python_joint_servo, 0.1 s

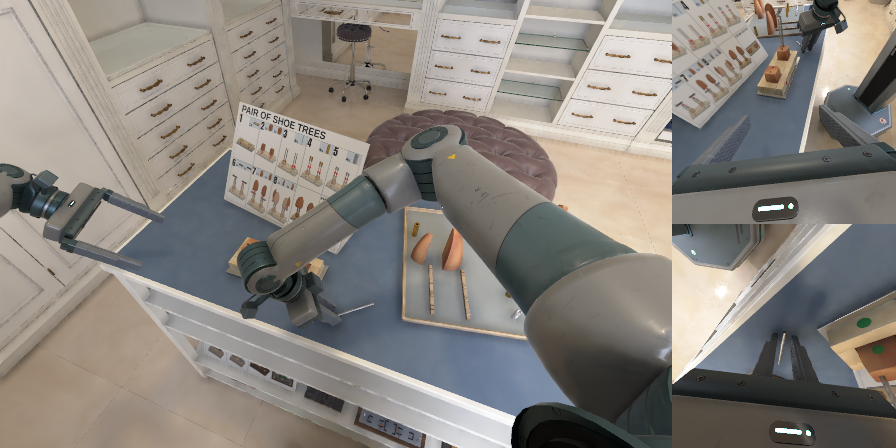R joints 79 15 -113 108 -105 97 8, 472 -135 16, -1 -47 -88, 100 0 0, 24. L joints 76 29 -90 36 139 -90 73, 721 221 134, -24 -75 -62, -95 30 0, 128. Torso joints 815. Base. Head -19 46. Camera 133 -25 681, 65 -23 -72, -33 -95 0
right.servo_j([1.379, 0.270, -1.977, 1.876, -1.838, 1.692, 0.133])
right.gripper.move(0.024)
left.servo_j([1.332, 0.510, -1.569, 0.626, 2.422, -1.568, 1.267])
left.gripper.move(0.128)
torso.move(0.815)
base.move(0.000, 0.000, 0.000)
head.move(-0.333, 0.801)

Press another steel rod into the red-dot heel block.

right.servo_j([1.377, 0.269, -1.979, 1.871, -1.838, 1.691, 0.129])
right.gripper.move(0.000)
left.servo_j([1.332, 0.509, -1.569, 0.624, 2.422, -1.569, 1.266])
